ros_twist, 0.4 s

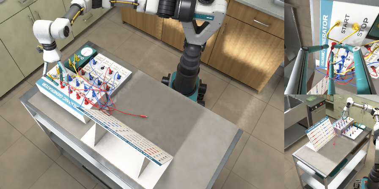R 558 -644 138, 25 8 -96, -71 69 -13, 23, tips 0 -18 199, 15 9 200, -15 9 200. Base. Camera 1186 -84 1157, -54 -12 -84, -23 97 1

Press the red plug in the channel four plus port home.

twist: {linear: {x: 0.001, y: 0.001, z: 0.002}, angular: {x: -0.07, y: 0.20, z: 0.00}}
gripper: {position: 0.022}
thumb: {thumb_x: 0.000, thumb_y: 0.000, thumb_z: 0.000}
index: {index_x: 0.000, index_y: 0.000, index_z: 0.000}
middle: {middle_x: 0.000, middle_y: 0.000, middle_z: 0.000}
cmd_vel: {linear: {x: 0.000, y: 0.000}, angular: {z: 0.000}}
